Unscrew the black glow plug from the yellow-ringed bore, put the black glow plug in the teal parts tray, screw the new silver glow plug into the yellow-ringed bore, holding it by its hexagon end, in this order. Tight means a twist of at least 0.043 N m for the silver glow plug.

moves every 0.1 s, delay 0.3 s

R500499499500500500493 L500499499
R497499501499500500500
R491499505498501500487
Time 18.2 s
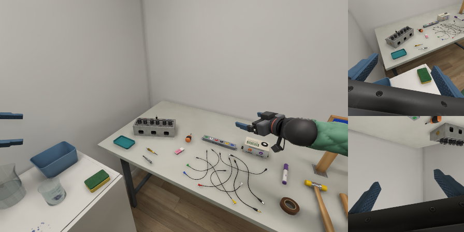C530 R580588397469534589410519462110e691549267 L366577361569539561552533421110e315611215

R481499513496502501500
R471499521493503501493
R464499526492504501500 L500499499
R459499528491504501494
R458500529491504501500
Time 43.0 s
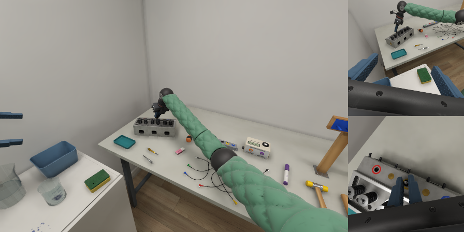C530 R468639484462587530582517555011e554620363 L368577360569539561552533421110e317610213

R501498498500481505500
R501498498500482504500
R501498498501482504500
R501498498501481505500
R501498498501481505500
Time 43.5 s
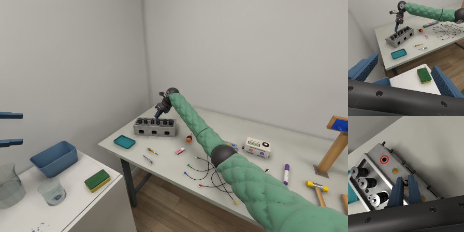C530 R467638484447583515558523578011e554617364 L368577360569539561552533421110e317610213

R501498498501484504500
R501498498501487503500
R502498498501491502500
hold
hold
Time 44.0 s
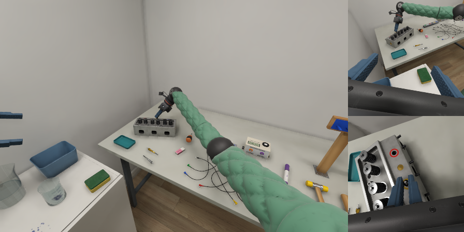C530 R467638483438578495525526593011e548608368 L368577360569539561552533421110e317610213

R502498499500500500510
R502498499500500500507
hold
hold
hold
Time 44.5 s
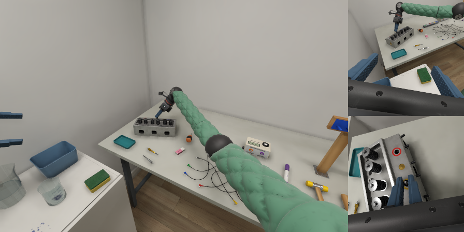C530 R467638484437577493522526594019e547606368 L368577360569539561552533421110e317610213

R501496499500504499500
R501494500500509498500
R501493500500514497500
R501493501499517496500e503503499
R502495501499518495500
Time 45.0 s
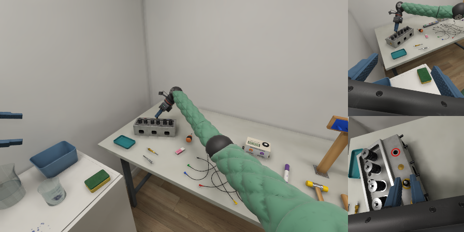C530 R467637484438579498528525592018e549608368 L367577360569539561552533421110e317610213

R503497500500518495503
R501499499500519496500
R501499500500519496500
R502498500500518495500
R502498500500518495500
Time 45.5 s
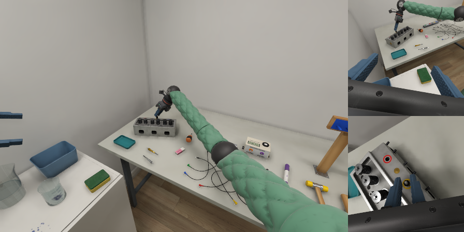C530 R468636485448584517560522577021e554615365 L367576360569539561552533421110e317610213

R502498499499518495500
R502499499499518495500
R502498499500519495500
R502499499500519495500
R501499499500518495500
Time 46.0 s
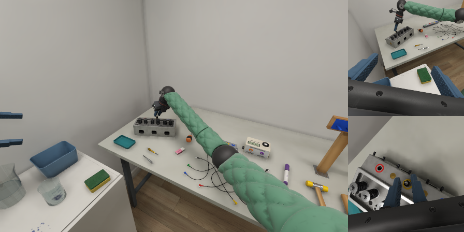C530 R468636485465588531585515551021e554617364 L367577360569539561552533421110e317610213

R502499500500518495500
R502498500499518495500
R502498499499518495500
R502497498500519495500
R503498498500519495500
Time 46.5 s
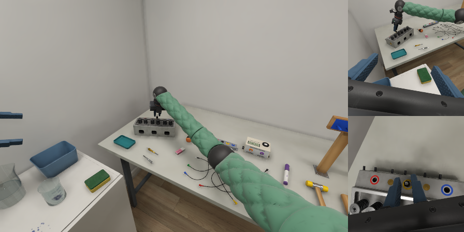C530 R469636485487591539598507517021e549616364 L368577360569539561552533421110e317610213

R503499499500518495500
R501499499500519495500
R502499499500518495500
R502499498499519495500
R502501497499518495500
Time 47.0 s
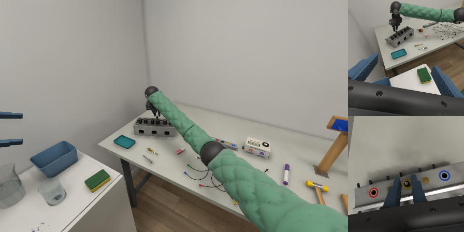C530 R469636485510591540598497481021e540612365 L368577360569539561552533421110e317610213

R502501497500519495500
R503503497500519495500
R502502496500517495500
R502500496500514496500
R502499497500511497500
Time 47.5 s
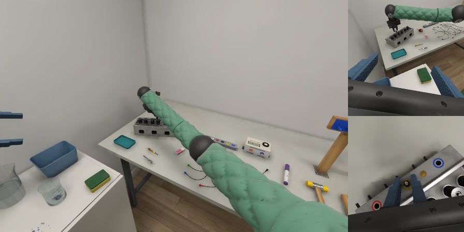C530 R470638485530590532586489451021e531606366 L368577360569539561552533421110e317610213

R502497498500507498500
hold
hold
R502498498500499501479
hold
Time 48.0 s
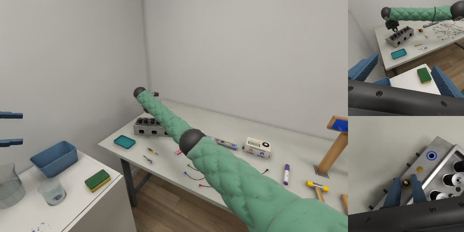C530 R470639484541588524573484434021e520598366 L368577360569539561552533421110e317610213

R502498498500500500500
R502498498
hold
R501498499500496501500
R501498499500491503500
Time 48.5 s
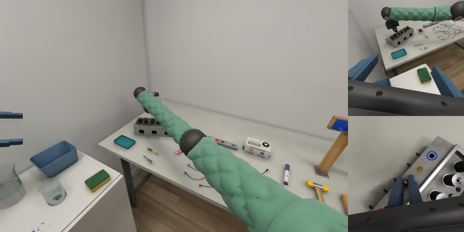C530 R470639484541588525574484434011e521598366 L368577360569539561552533421110e317610213

R501498499501486504500e512508502
R501498500501483504500
R501498500501481505500
R501498500501481505500
R500498500501481504500
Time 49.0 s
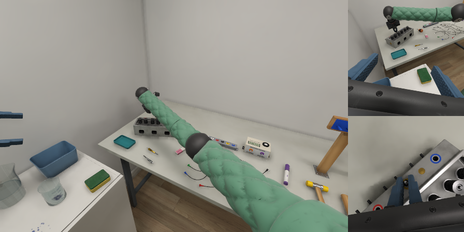C530 R470639484530590532586489450011e530605366 L368576360569539561552533421110e317610213

R500498499501481504500
R500498499500481505500
R500498499500481505500
R501498499501482504500
R501498499501482504500
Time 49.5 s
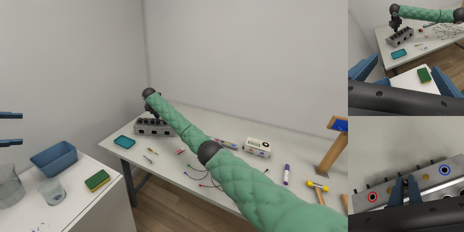C530 R469639484508591540599498484011e542614365 L368577360569539561552533421110e317610213

R500498499501481505500
R500498499500481505500
R501498499500482504500
R501498499501482504500
R501498499501481505500
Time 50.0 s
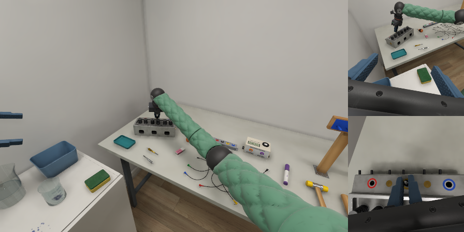C530 R468639485485591539598508520011e550618363 L368576360569539561552533421110e317610213

R501498499501481505500
R501498499501481504500
R501498499501481504500
R501498499501482505500
R501498499501482505500
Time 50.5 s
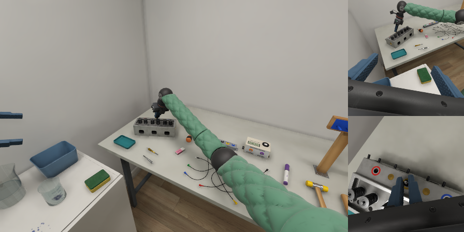C530 R468639484463588530583516553011e554619363 L368577360569539561552533421110e317610213

R501498498501482504500
R501498498501481504500
R501498498501481505500
R501498498501481505500
R501498498501482504500
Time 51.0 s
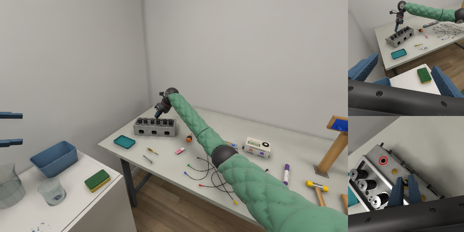C530 R467638484447583515558523578011e554616365 L367577360569539561552533421110e317610213

R501498498501483504500
R501498498501485504500
R501498498501489503500
R501498498501494501500
hold
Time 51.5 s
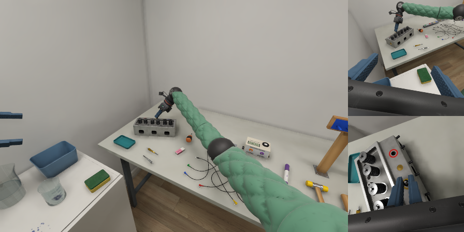C530 R467638483438578496527526593011e549608368 L367577360569539561552533421110e317610213

hold
R502498499500500500510
R502498499500500500507
hold
R501499498
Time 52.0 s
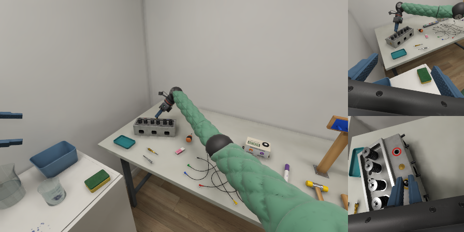C530 R467638483437578493521526594012e547606369 L368576360569539561552533421110e317610213

R501498498500501500500
R501496499500504499500
R502494500500509498500
R502493501500514497500
R501492501500517496500e504504499
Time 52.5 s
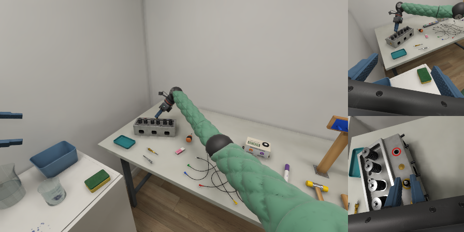C530 R467638483438578495524526594018e548607368 L368577360569539561552533421110e317610213

R501495501500518495500
R503498500499518495503
R501498500499519496500
R501498500500519496500
R502499499500518495500
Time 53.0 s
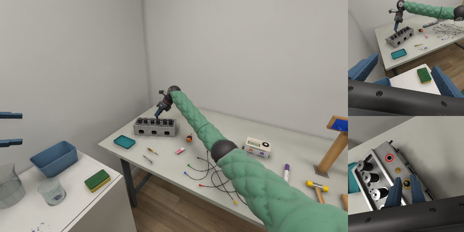C530 R468636485446583513554523581018e554613366 L367576360569539561552533421110e317610213

R503499500500518495500
R502498500500519495500
R502498499499518495500
R502498499499518495500
R502499499500518495500
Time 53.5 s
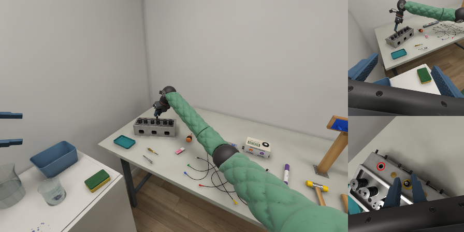C530 R468636485462588530581517556021e555617364 L367576360569539561552533421110e317610213

R501499499500519495500
R502498499500518496500
R502498499500518495500
R502498500500519495500
R502498499499518495500
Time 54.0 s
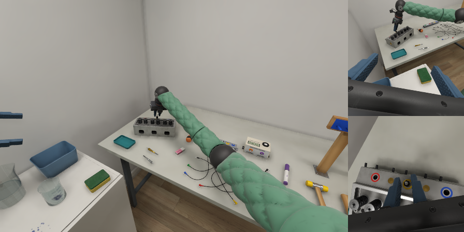C530 R468636485482590539597509524021e551617364 L368577360569539561552533421110e317610213

R502499498499518495500
R502499499500519495500
R502498499500519495500
R502498498500518495500
R503500498499518495500
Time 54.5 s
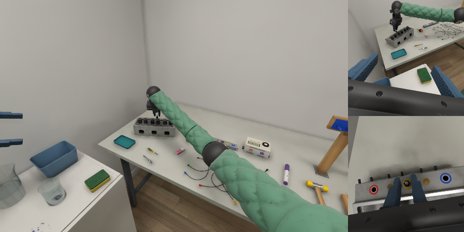C530 R469636485505591540599499488021e543613365 L368577360569539561552533421110e317610213

R502502497499518495500
R502502497500519495500
R502503496500519495500
R502501497500518495500
R502499497500515496500
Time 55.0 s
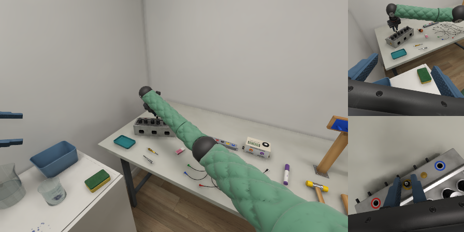C530 R470638485527590533589490455021e531606366 L368577360569539561552533421110e317610213

R502499497499511497500
R502498498500506498500
R501498497
hold
R502498498500500500479
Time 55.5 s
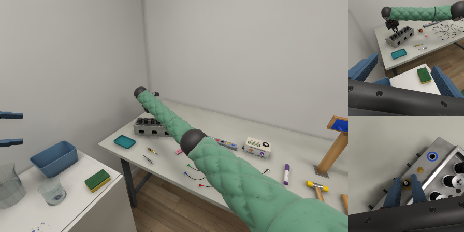C530 R470639484541588524574484434021e521597366 L368577360569539561552533421110e317610213

hold
hold
hold
hold
hold
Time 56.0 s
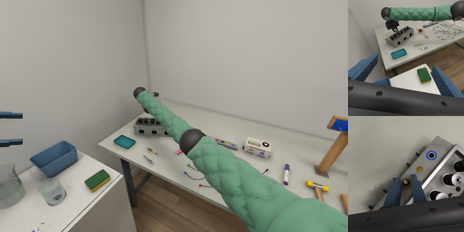C530 R470639484541588524574484434011e520598366 L368577360569539561552533421110e317610213

R502498498500499501500
R502498499500495502500
R501498499500491503500e504500501
R501498500501487504500
R501498500501483504500
R501498500501481504500
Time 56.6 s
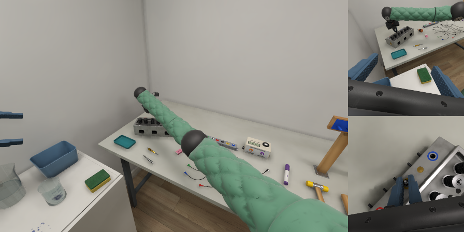C530 R470639484537589527578485440011e525600366 L368576360569539561552533421110e317610213

R501498500501481505500
R501498500501481505500
R501498500501482504500
R500498500501482504500
R500498500501481505500
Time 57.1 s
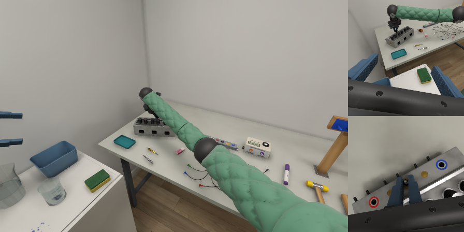C530 R469639484517591538595494470011e538611365 L368576360569539561552533421110e317610213

R500498500501481505500
R501498500501481505500
R501498500501481505500
R501498500501481504500
R500498500501482504500e506496502
